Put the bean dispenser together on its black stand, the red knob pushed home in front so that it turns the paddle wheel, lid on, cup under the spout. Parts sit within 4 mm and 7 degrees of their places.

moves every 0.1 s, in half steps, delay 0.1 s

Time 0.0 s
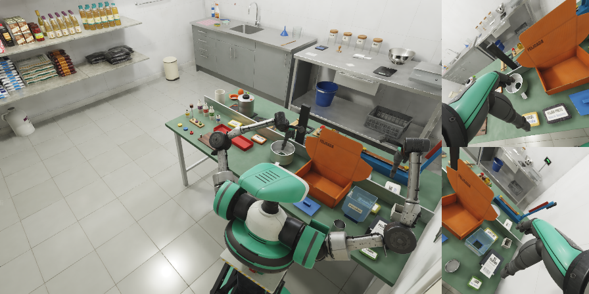C539 R676697447500600500560500580096t515488623i521606624m504606625r487607622l472604602e649714376 L583723526500600500441500420096t515512623i521394624m504394625r487393622l472396602e492712519

hold
R501502504500496500500t500502500i500499500r500497500l500498501
R501506510500490503500t500510503i500495502m500497501
R504514518499482504500t500502501i500498501m500497500
R505520526498474507500
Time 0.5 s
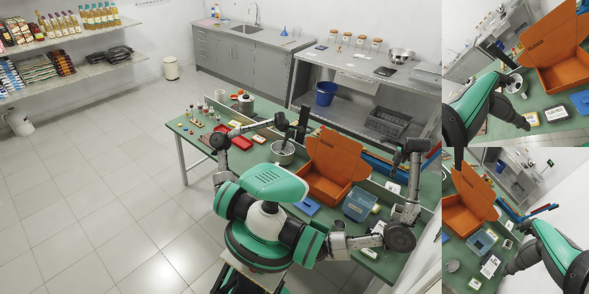C539 R676698449499600500556500583096t515493625i521603625m504605626r488604622l472602603e649714377 L583723526500600500441500420096t515512623i521394624m504394625r487393622l472396602e492712519

R505524531498468507500
R504528533500466508500
R504534530500466508500
R504536527500466508500
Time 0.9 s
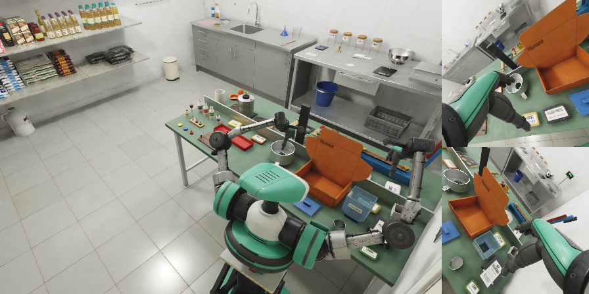C539 R677704455494600498535504594096t515491624i521602625m504603625r488604622l472602603e651716381 L583723526500600500441500420096t515512623i521394624m504394625r487393622l472396602e492712519

R502540523500466508500
R501544521500466508500
R500546520500464508500
R498550518500464508500e508516511
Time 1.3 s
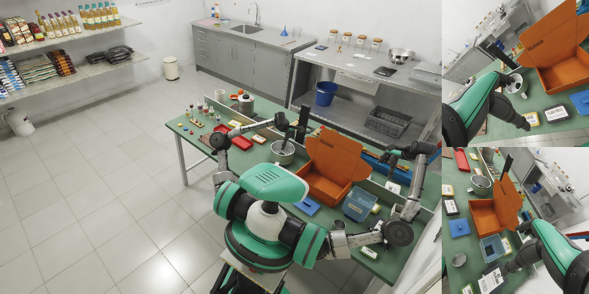C539 R677713460488599495509506599096t515491624i521602625m504603625r487604622l472602603e653720385 L583723526500600500441500420096t515512623i521394624m504394625r487393622l472396602e492712519

R497554517500466508500
R498556516500466508500 L499498499
R497560514498466510500
R496564513498466510500
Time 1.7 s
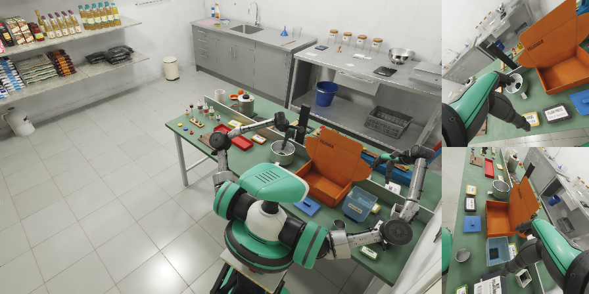C539 R677724464484598491482506598096t515491624i521602625m504603625r487604622l472602603e655724388 L583722526500600500441500420096t515512623i521394624m504394625r487393622l472396602e492712519

R496570513500466508500
R496574513500466508500
R494576511500466508500e507524513
R493578513500466508500
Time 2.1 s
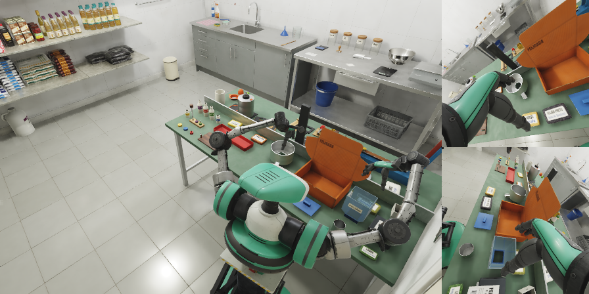C539 R675740467481597486458505591096t515491624i521602625m504603625r487604622l472602603e658730391 L583722526500600500441500420096t515512623i521394624m504394625r487393622l472396602e492712519

R494580514500466508500
R496580513500468508500
R497566511501474507500
R498548507501482504500
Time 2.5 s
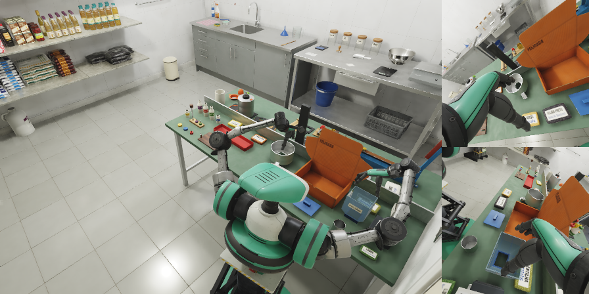C539 R674757469479596481437501578096t515491624i521602625m504603625r487604622l472602603e659736396 L583723526500600500441500420096t515512623i521394624m504394625r487393622l472396602e492712519

R499526504500490503500
hold
hold
hold
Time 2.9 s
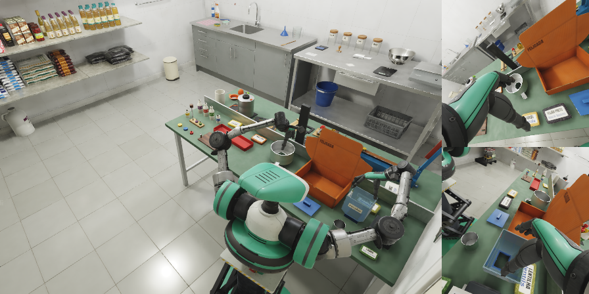C539 R674762470478595480432500573096t515491624i521602625m504603625r487604622l472602603e659739399 L583722526500600500441500420096t515512623i521394624m504394625r487393622l472396602e492712519

L500500500
hold
R499500499
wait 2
Rt500498500i500503499
Rt500491496i500511495m500506497r500503499l500501500
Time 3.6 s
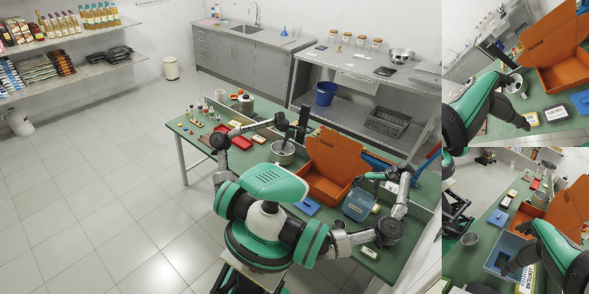C539 R674762470478596480432500573096t515491624i521602625m504603625r487604622l472602603e659739398 L583723526500600500441500420096t515512623i521394624m504394625r487393622l472396602e492712519

Rt498483491i500523487m500514492r500511495l500506497
Rt499478487i500522485m500521488r500516491l499512492
Rt499482487i500515488m500520487r500522485l498519484
Rt501489490i500509490
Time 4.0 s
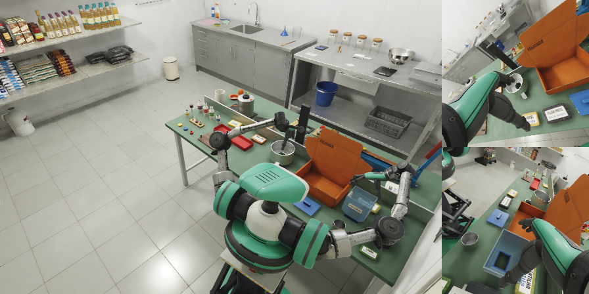C539 R674762470478596480432500573096t514471614i521623615m504621616r487617615l471611598e659739398 L583723526500600500441500420096t515512623i521394624m504394625r487393622l472396602e492712519

Rm500507494
Rr500504497l499504495
Rt501500500i500499501m500499501r500501500l500502498
R500510500t500502503i500499500m500499500r500497503l501500500
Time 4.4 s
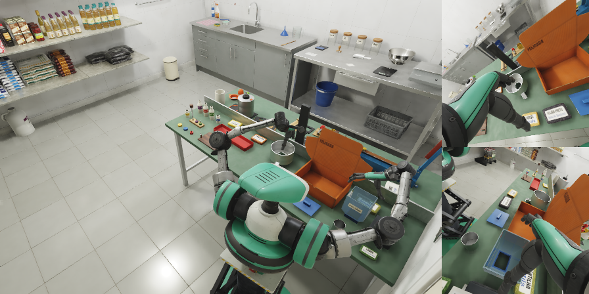C539 R674762470478596480432500573096t515464606i521630607m504630608r487630605l470622587e659739398 L583723526500600500441500420096t515512623i521394624m504394625r487393622l472396602e492712519

R500526500t500508505i500495503m500497501
R500536500501500499500t500502502i500497502m500497502
R500534500t500506503m500499501e503506489
R501532499t500514508i500493504m500496502
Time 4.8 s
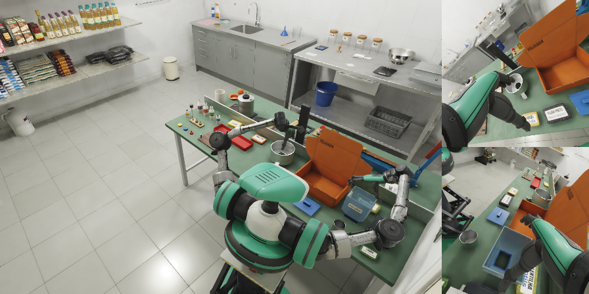C539 R674767470479596480432500573096t515468610i521626610m504627610r487627608l470622587e660741397 L583723526500600500441500420096t515512623i521394624m504394625r487393622l472396602e492712519

R500530500t500499500i500500501m500499502
R500526500t500502502i500498501m500499501
R499524499t501510505i500494503m500496502
R499518499t500495497i500502499m500500501
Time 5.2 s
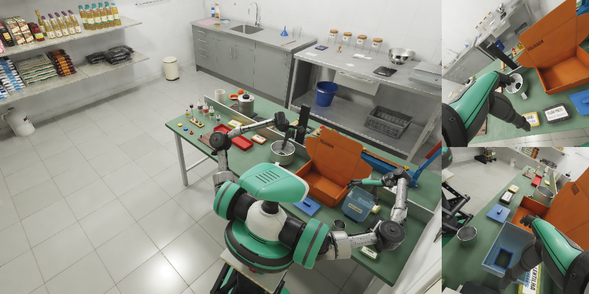C539 R674774470479596480432500573096t515473614i521623612m504625612r487627608l470622587e660743396 L583723526500600500441500420096t515512623i521394624m504394625r487393622l472396602e492712519

R500508500t500492495m500501500
Rt500489493
Rt500496498m500500501r500499501l500499501
Rt500506505i500494505m500494505r500494505l501494506
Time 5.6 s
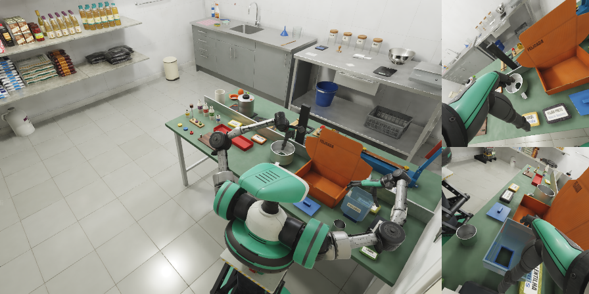C539 R674775470479596480432500573096t515467610i521625611m504625612r487627608l470622587e660744395 L583723526500600500441500420096t515512623i521394624m504394625r487393622l472396602e492712519

Rt500512508i500489509m500488509r500488509l501490510
Rt500512508i500488509m500487509r500487509l501490509
Ri500493505m500495504r500492505l500501499
Rt500499500i500498500m500497501r500499500
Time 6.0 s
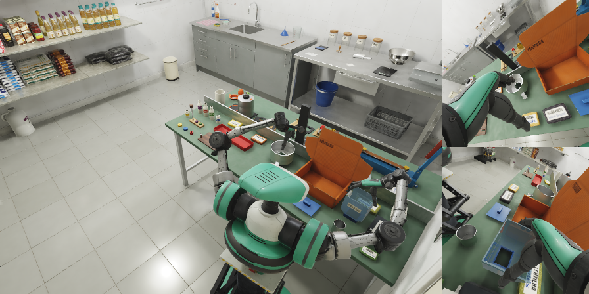C539 R674775470479596481432500573096t516475616i521617619m504614621r488615617l471614595e660743395 L583722526500600500441500420096t515512623i521394624m504394625r487393622l472396602e492712519

Rt499499498i500493502r500499500l501500500
Rt499501499i500491504m500495501l501500500
Rt500506502i500492504m500495502
Rt500508503l500499501
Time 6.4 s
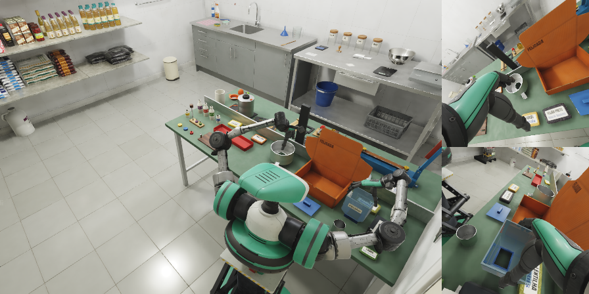C539 R674775470479596481432500574096t515475616i521613620m504611622r488614617l472616593e660744395 L583723526500600500441500420096t515512623i521394624m504394625r487393622l472396602e492712519

Rt501509504i499492504m500496502
Rt500508503i499491504m500495502
Ri499489505r500499500
Rt499509503i499488504m500495501
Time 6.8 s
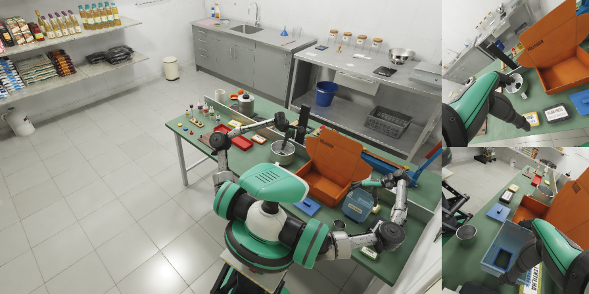C539 R674775470479596481432500574096t516479618i521614621m504610623r488614617l472615594e660743395 L583723526500600500441500420096t515512623i521394624m504394625r487393622l472396602e492712519

R499492499t499510504l500499501
R500476500t499511504i499486505m500495501
R494456503500502500500t500512504m501494501
R486442505499504499500t500514504l500499501
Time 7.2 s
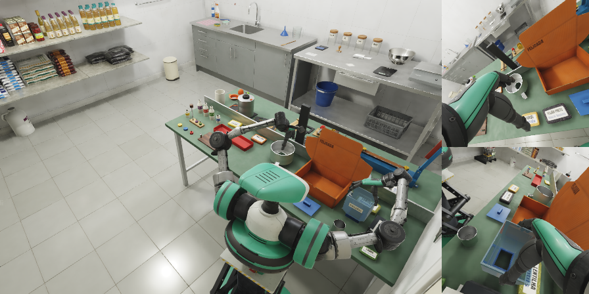C539 R674772470479596480432500574096t515479618i521613621m504610624r488613617l472614595e660743396 L583723526500600500441500420096t515512623i521394624m504394625r487393622l472396602e492712519

R473428509499510496500t500515505i499486505m501493501
R459416515499516496500i499485505e496466493
R449412519499520496500t500516505i499483505m501492501l500499501e493462490
R446412522499522496500t500518505e492464494
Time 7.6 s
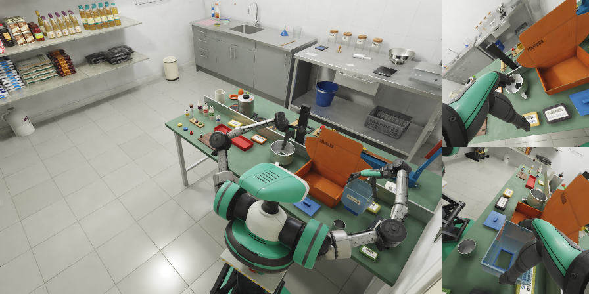C539 R668757473479596481439502579096t515479618i521613621m504610624r488613617l472613596e659738395 L583723526500600500441500420096t515512623i521394624m504394625r487393622l472396602e492712519

R444412526500524497500t500517505i499485505e491462503
R444414529501524499500i499486505l500499501
R446414530501524499500t499517505i499485505
R446414530501526499500m500491501
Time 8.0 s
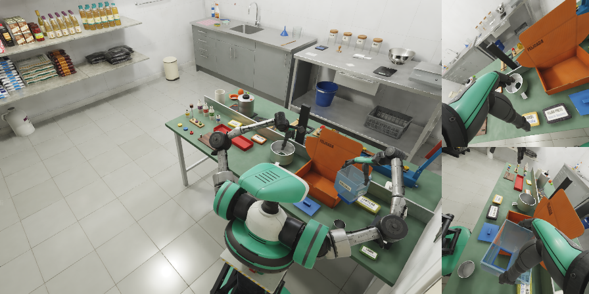C539 R656738479478596485454504589096t516480619i521613621m504611623r488613617l472613596e657730395 L583723526500600500441500420096t515512623i521394624m504394625r487393622l472396602e492712519

R446414530501526501500
R447414529503528503500t499515504i499485505m500492501l500499501e481456518
R449416527504528504500e479454515
R452420525504526504500e477456517
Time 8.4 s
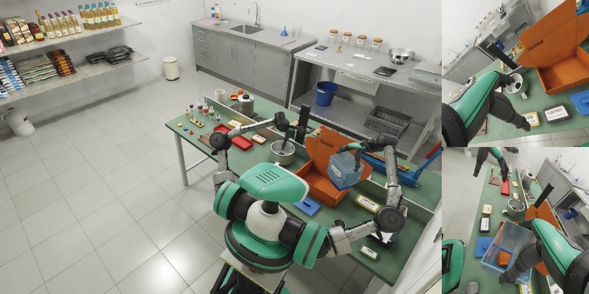C539 R645720485475596491473502596096t516480619i521613621m504611623r488613617l472613596e654722399 L583722526500600500441500420096t515512623i521394624m504394625r487393622l472396602e492712519

R461434521503520503500e480466517
R473452515503514503500e484474512
R484472507501508501500
Rt498516504m501491501l500498502
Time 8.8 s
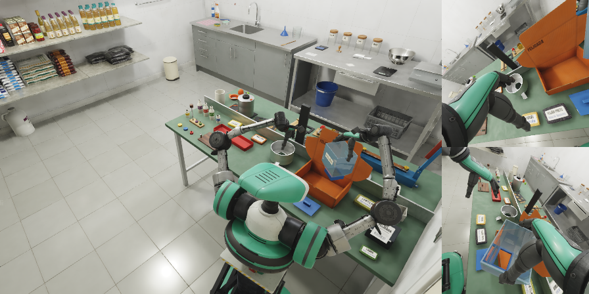C539 R637708489472596496486500599096t516480619i521613621m504611623r488613617l472613596e650714402 L583723526500600500441500420096t515512623i521394624m504394625r487393622l472396602e492712519

hold
hold
hold
B500501498
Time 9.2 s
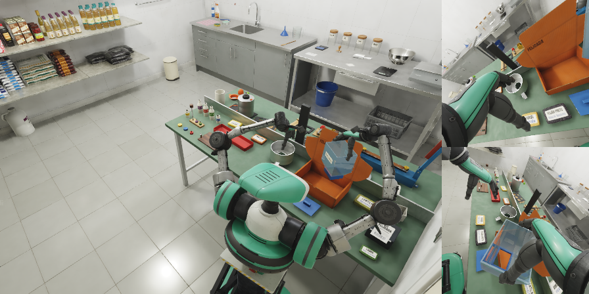C539 R637708490472596496486500599096t516481619i521613620m504611623r488613617l472612597e649714402 L583723526500600500441500420096t515512623i521394624m504394625r487393622l472396602e492712519

B500502493
B499504487
B499506480
B499508473
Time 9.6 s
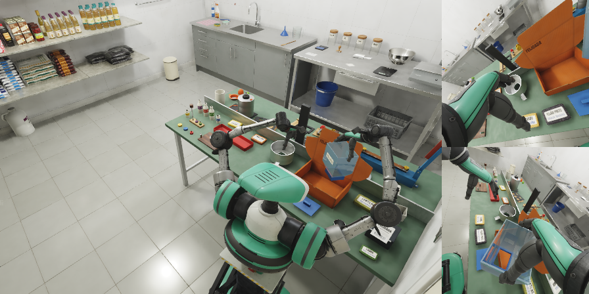C539 R638708487471596497489500599096t516481619i521614620m504611623r488613617l472612597e648714400 L585723525500600500438500421096t515512623i521394624m504394625r487393622l472396602e494712520

Rt497516504l500497502 B499510466
B499512460
B498514453
Ri500485505l500496503 B498516448
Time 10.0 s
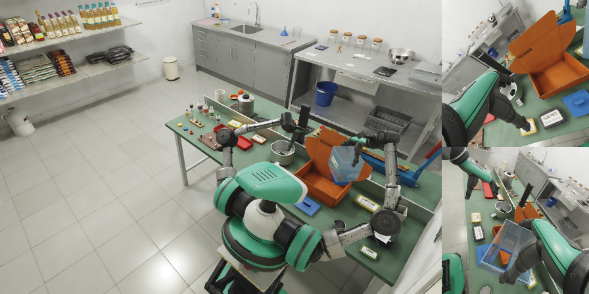C539 R642708478471596500499500600096t516480619i521613620m504611623r488613617l472612597e643714391 L593723521500600500430500428096t515512623i521394624m504394625r487393622l472396602e501712525

B498517443
B499519438
B498520433
B498522428
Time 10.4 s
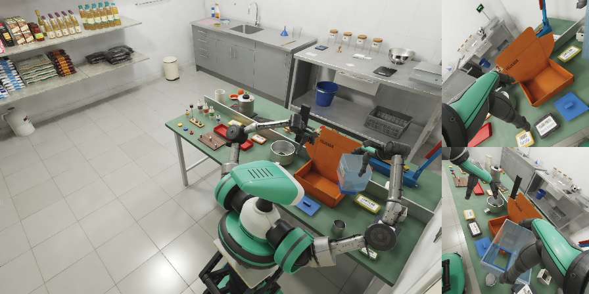C539 R646708462472596505517500599096t516480619i521613620m504611623r488613617l472611597e633714377 L605722513500600500419500441096t515512623i521394624m504394625r487393622l472396602e515712533

Rt496516504l501497502 B498522425
B498524422
B498524419
B498525417
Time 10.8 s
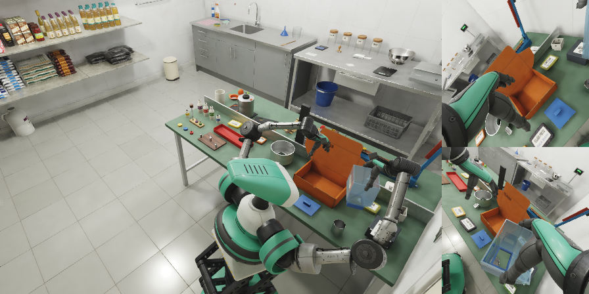C539 R646708440474596511539500592096t515480619i521613620m504611623r488613617l472611597e615714361 L618723499500600500408500461096t515512623i521394624m504394625r487393622l472396602e534712539

B498525416
B498526415
B498526413
B498526413
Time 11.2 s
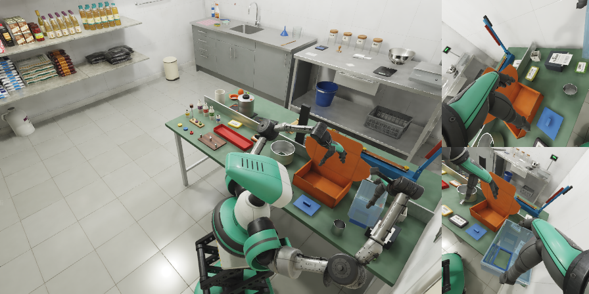C539 R642708417477596518561500580096t515480619i521613620m504611623r488613617l472612597e592714348 L629723481500600500401500486096t515512623i521394624m504394625r487393622l472396602e558712541

B498526415
B498526416
B498525418
Rm501490502l500496503 B499524420
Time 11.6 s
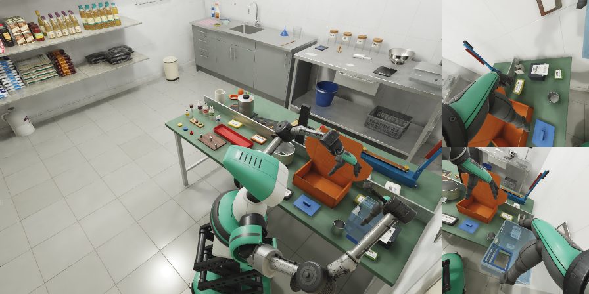C539 R631708396483596523579500562096t515480619i521613620m504611623r488613617l472612597e565714341 L635723461500600500401500511096t515512623i521394624m504394625r487393622l472396602e581712536

B499523423
B498522425
B498521429
Rt497515504i500486505l500490507 B498520434
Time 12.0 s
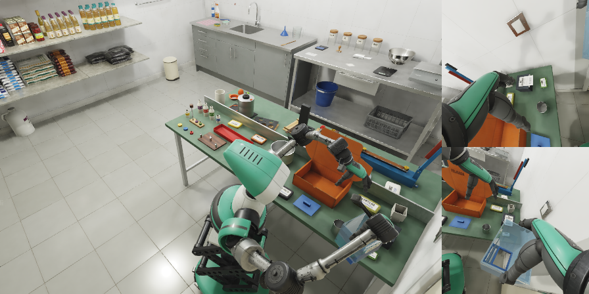C539 R617708379488596526591500542096t515480619i521613621m504611624r488613617l472611597e540714341 L636723441500600500406500533096t515512623i521394624m504394625r487393622l472396602e601712527

B498518439
B498517444
R500498500t495514504i500487505m501491501l501492505 B499515450
B499513455
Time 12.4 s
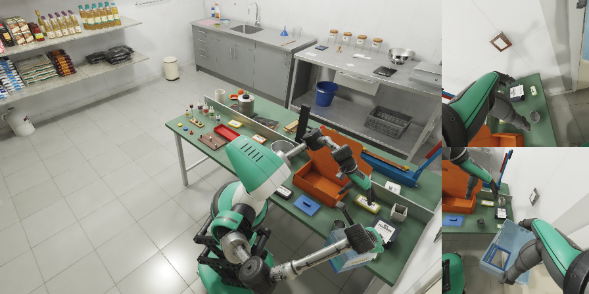C539 R604708369493596528597500526096t517480618i521613621m504610624r488613617l471609599e521714345 L634723427500600500413500549096t515512623i521394624m504394625r487393622l472396602e615712517

Rt494513503i500488504m500492501l502493504 B498511461
Rt493512503i501489504m500493501 B498510468
Rt493510503i501490504m500494501 B499508475
Rl502494503 B500506481
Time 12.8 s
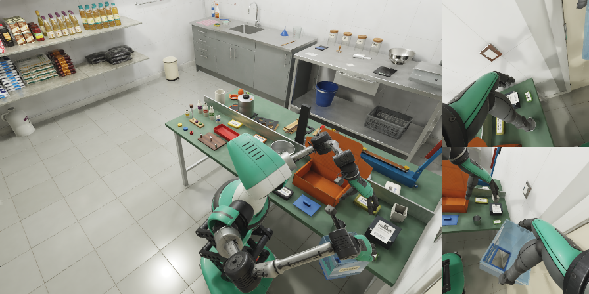C539 R595708363496596528599500515096t516479618i521613621m504610624r488613617l472609599e509714350 L631723418500600500419500559096t515512623i521394624m504394625r487393622l472396602e622712509

Rl501495503 B500504488
Rt494508502i500492503r500501500l501497502 B500502495
Rt495507502m501495501
Rt496506501i500493503l501497502
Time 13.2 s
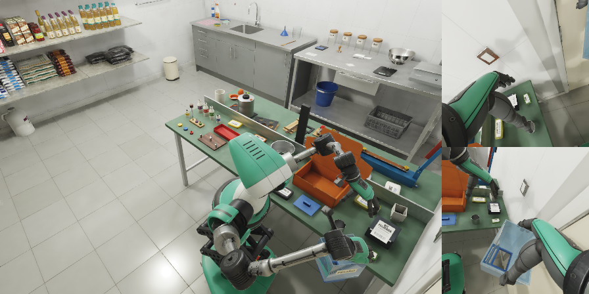C539 R593708362497596528599500512096t514478618i521613621m504610624r488613617l472610598e505714351 L630723416499600500421500561096t515512623i521394624m504394625r487393622l472396602e625712506

Rt497505501l500498502
Rl500493505
Rt498508502i500491503r500499500l500492505
Rt499510503l500492505
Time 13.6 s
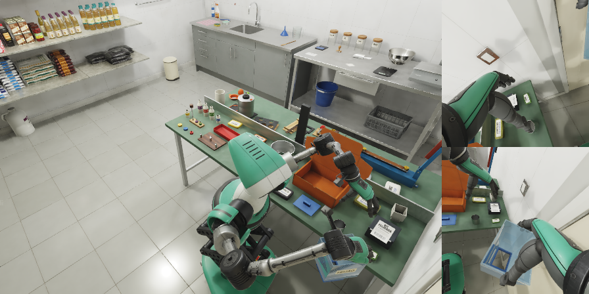C539 R593708362497596528599500512096t514478617i521613621m504610624r488614617l472609599e505714351 L630723416500600500421500561096t515512623i521394624m504394625r487393622l472396602e625712506

Rm500495500l501494504
Rt496513504i500490503m499493500
Rt497515504i500487504m499490501l500499500
Rt498515504i500485505m499488501l499500500
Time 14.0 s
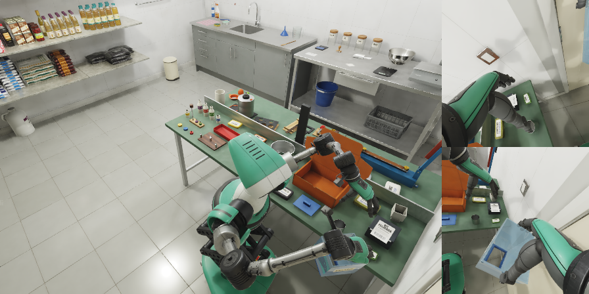C539 R593708362497596528599500512096t515481619i521614620m504611623r488613617l473604602e505714351 L630723416500600500421500561096t515512623i521394624m504394625r487393622l472396602e625712506

Rm500488502
Li501500500r500507501l500501501
Li502500500m501500500r500533498l502518507
Lm502500500r502561474l505549500
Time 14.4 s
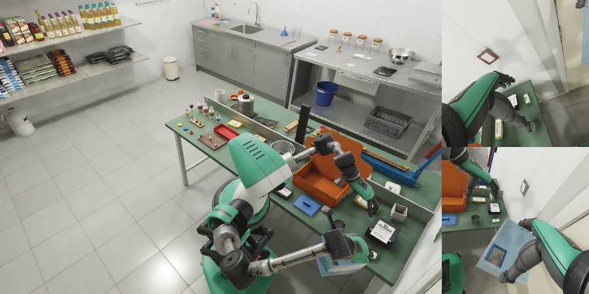C539 R593708362497596528599500512096t515482619i521614620m504612623r488613617l473604602e505714351 L630723416500600500421500561096t515512623i522395624m504394625r488398622l472397603e625712506

Li502500500r502554453l507562474
Ri501484506m499487502r500499501l499501500 Lr504530452l505543454
Lr502507474l503514462
Ri501483506r500498501l499502499 Lr500501492l501500480
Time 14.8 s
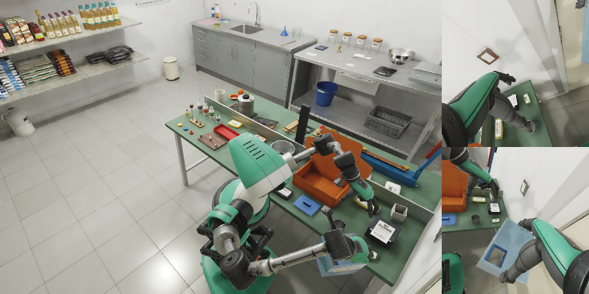C539 R593708362497596528599500512096t515482619i521614620m504612623r488613618l473606601e505714351 L630723416500600500421500561096t515512623i524395624m506394625r490460574l478462572e625712506

Rr500497501l499502499 Lr500500495
Rt498510503i501487505m500488502 L504502504500498500500t500495501i500508501m500505500r500499495l501500496
Rt498508502i501488505 L517510512497492500500t500490501m500511500
Rt498507502m500489502r500498501 L534522520494484500500t500492501i500507500m500505500
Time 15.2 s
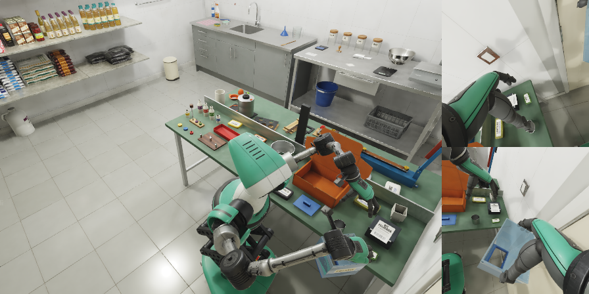C539 R593708362497596528599500512096t515481619i521614620m504611624r488612618l472608600e505714351 L631723416500600499420500560096t515509624i524400625m506397625r490460567l479461560e625712507

Rt498506501i500490504m500491502 L550534529493474498500t500495500i500503500m500505500
Rt498504500m500492501 L562542538492468497500t500493501i500504500m500503500r500500499
Rt499503500i500491503 L567544541490466498500t500499500i500501500m500501500r500501500
Rt499505501i500490504m500492501 L570546541490466498500m500501500e505530545
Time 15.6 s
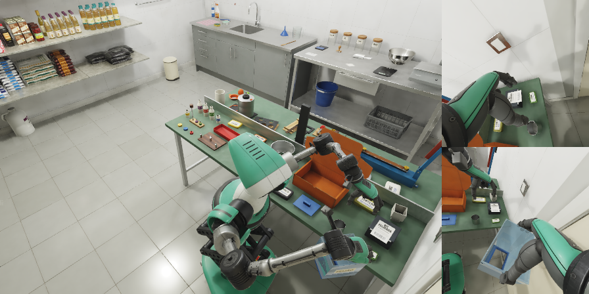C539 R593708362497596528599500512096t515480618i521613621m504610624r488612618l472608600e505714351 L642731422501600494410504543080t515500625i524406625m506404625r490460566l479461559e627717513

Rt500511504i500487504m500491501 L570546541490466498500
Rt500516505i500486505m500490502 L569546542489466497500
Rr500498501 L569546542490466498500r500499500
Rt499514504 L569546542492466497500
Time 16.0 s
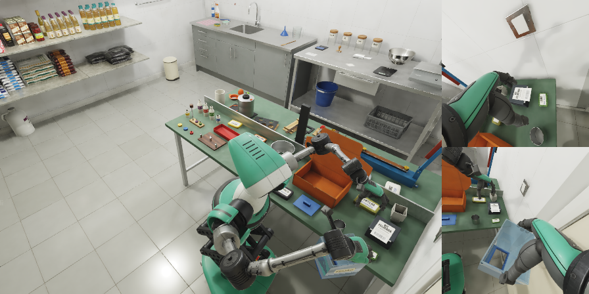C539 R593708362497596528599500512096t516481619i521613621m504611624r488611618l472608600e505714351 L657741431505599486402507519082t515502624i524405625m506404625r490460566l479461559e628724522

Rt498511503i500487505 L570546541492466497500
Rt498508502i500488504m500490501r500497501 L569546539490466498500e498522524
Rt498506501i500489504m500491501l501500500 L567546541490464498500
Rt497505501i500490504 L567544541489464497500
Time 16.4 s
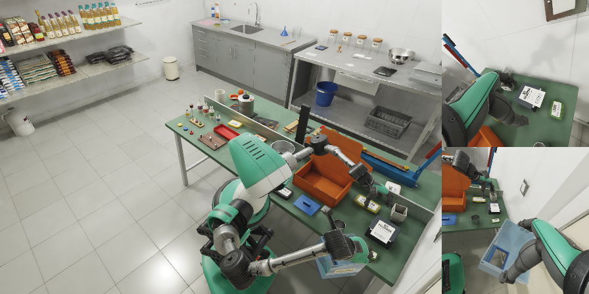C539 R593708362497596528599500512096t516481619i521614620m504611624r488612619l472608600e505714351 L673751439510598481401508493082t515502624i524405625m506404625r490460566l479461559e628730527

Rt497504501i500490504 L569546539489466497500
Rt498508502i500488504r500497501l500501500 L569548539492466497500
L569546542492466497500
Ri500489504 L567546541490466498500e501510501
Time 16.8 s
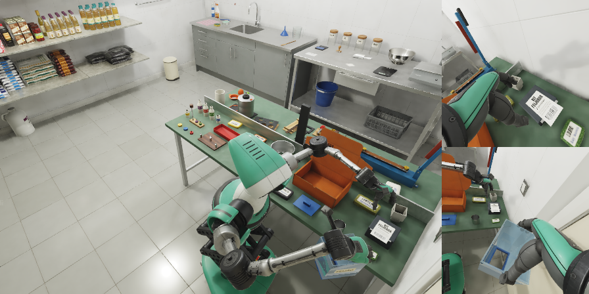C539 R593708362497596528599500512096t515480618i521613621m504610624r488611619l473608600e505714351 L688761448517596478406509467082t515502624i524405625m506404625r490460566l479461559e629735530

Rt498511503i500488504m500490501r500496501 L569546539489464497500
Rt499513504i500487505m500489502r500496502l499501499 L567546538489464497500
L566548539490466498500
L569546539492466497500
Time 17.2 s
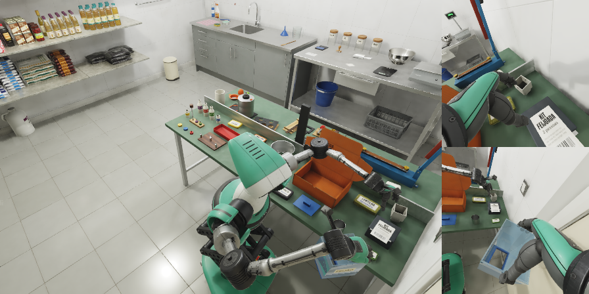C539 R593708362497596528599500512096t516480619i521613621m504610624r487611619l473608600e505713351 L703771456524594475417506444082t515502624i524405625m506404625r490460566l479461559e629738529

Rt498510503i500488504m500490502r501494502l499503498 L569546539492466497500
Rt497508502i500490504m500492501 L566546539489466497500
Rt497505501i500491503m500493501l499502499 L562542535489468497500
Rt496503500i500493503m500494501r500496502l500496503 L552536531492474497500e509504475
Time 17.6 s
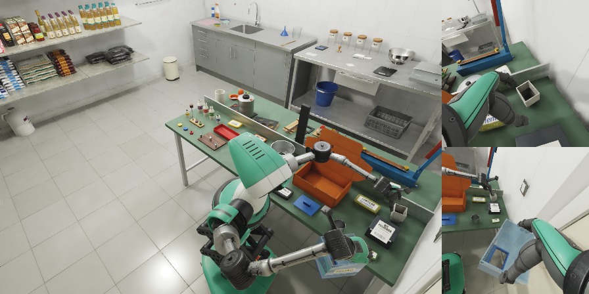C539 R593708362497596528599500512096t516480619i521614621m504611624r488611619l472609599e505713351 L717781465531592475434502425082t515502624i524405625m506404625r490460566l479461559e632741525

Rt496501500m500493501 L538524522496480499500
Rt497504501i500493503 L522512514497488500500
Rt498508503i500492503r501495502l500499501 L508504506
Rt499508502
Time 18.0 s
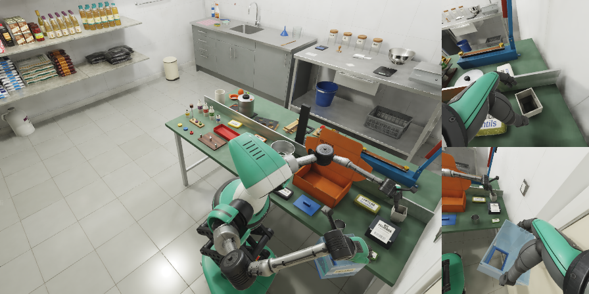C539 R593708362497596528599500512096t515478618i521612621m504609624r487610620l472606601e505714351 L725786469535591476444500417082t515502624i524405625m506404625r490460566l479461559e633742520

Ri500493502
Rt498506502r500494502l499499501
Rt498508503i500492503m500493501r500493502
Rt498514504i500489504m500491501
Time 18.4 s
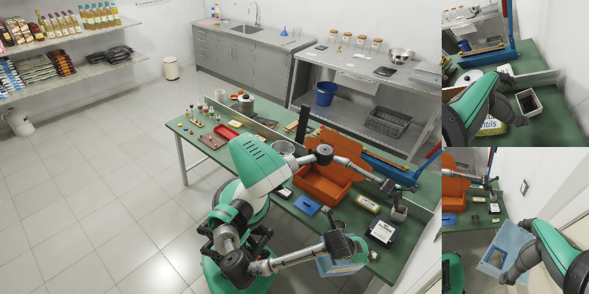C539 R593708362497596528599500512096t516479618i521612621m504610624r487610621l472605602e505714351 L725786469535591476444500417082t515502624i524405625m506404625r490460566l479461559e633742520

Rr501493502l500499501
Rt497511503i500490504m500491501
Rt495508501i501491503m500491501
Rt494505501i501492503m500492501 L500502500
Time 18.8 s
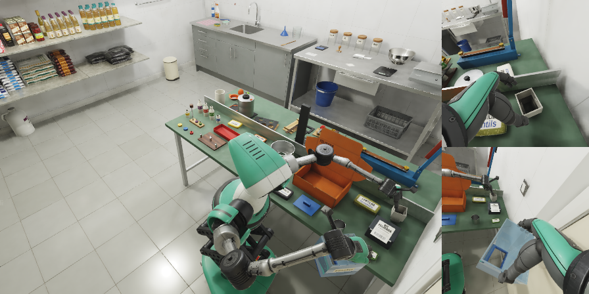C539 R593708362497596528599500512096t517481619i521614621m504611624r487610620l472605602e505714351 L725786469535591476444500417082t515502624i524405625m506404625r490460566l479461559e633742520

Rt494503500r501493502 L504514496499498499500
Rt495507501i500491503 L510530490500496497500
Rt496511503i500490504m500492501r501493502 L511534489
Rt498514504m500492501l500499501 L511534492500498500500
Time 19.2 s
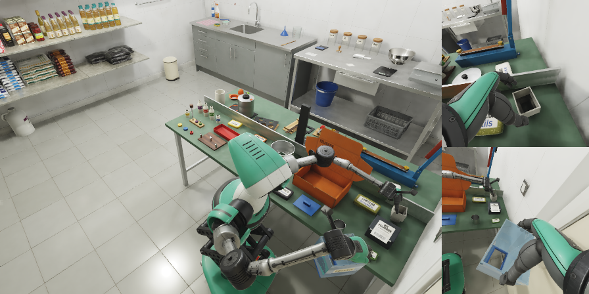C539 R593708362497596528599500512096t515479618i521612621m504609624r487609621l472605602e505714351 L726790468536590477445501416082t515502624i524405625m506404625r490460566l479461559e634743518

Rt498517505i500488504m500490501r501492502 L511530492
Rt497515504i500488504m500490501 L510528493
Rt496511503i500490504l500499501 L510524493
Rt495508501i500491503m500491501r501492502 L509524494
